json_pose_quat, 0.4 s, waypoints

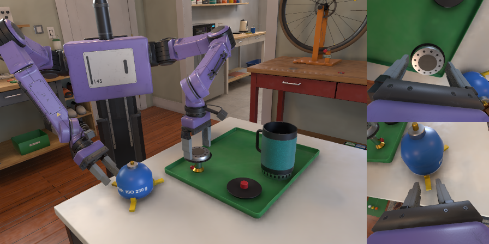R 495 -51 31, 51 54 -67, 73 -68 0, 40. L 519 236 87, -1 0 -100, 59 -81 -1, 94. Camera 1281 4 506, -90 22 -37, 26 96 -6
{"right": {"position": [0.495, -0.051, 0.031], "rotation": [0.163, -0.838, -0.362, -0.373], "gripper": 0.040}, "left": {"position": [0.519, 0.236, 0.087], "rotation": [0.001, -0.951, -0.310, 0.004], "gripper": 0.094}}

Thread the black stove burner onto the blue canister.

{"right": {"position": [0.501, -0.045, 0.021], "rotation": [0.167, -0.838, -0.363, -0.372]}, "left": {"position": [0.518, 0.236, 0.077], "rotation": [0.001, -0.951, -0.310, 0.003]}}
